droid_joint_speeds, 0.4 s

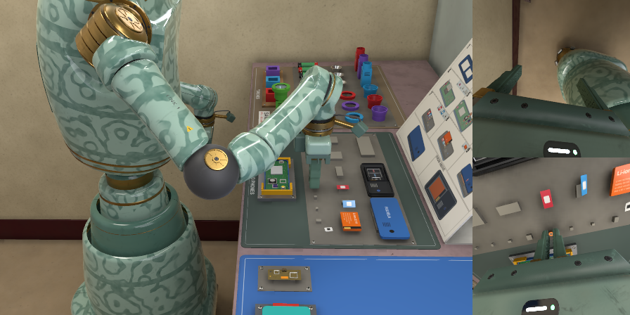R joints 55 41 -51 108 108 -132 -79, 467 -223 824, -1 -1 -100, 0 -100 1, 9. L joints -31 12 4 113 37 -85 26, 169 309 570, -1 -1 -100, 1 -100 1, 110. Torso joints 266. Base. Camera 366 -1147 1433, -6 86 -51, 100 5 -4

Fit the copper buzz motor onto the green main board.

[0.15, 0.09, -0.08, 0.15, 0.23, -0.07, 0.19, 0.94, 0.00, 0.00, 0.00, 0.00, 0.00, 0.00, 0.00, 0.00, 0.000, 0.000, 0.000, 0.000]
